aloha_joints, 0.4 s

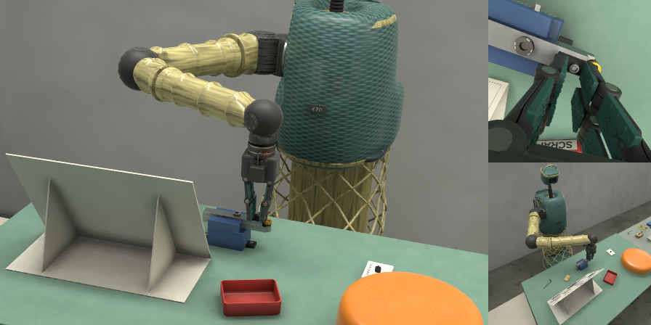R joints 96 25 88 90 95 90 -121, 789 9 107, 0 0 -100, -10 99 0, 17. Torso joints 620. Camera 2304 463 902, -87 -28 -39, -33 94 4
[1.669, 0.440, 1.531, 1.578, 1.659, 1.578, -2.110, 0.15, 0.620]

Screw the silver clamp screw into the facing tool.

[1.659, 0.429, 1.542, 1.585, 1.649, 1.583, -2.789, 0.15, 0.620]
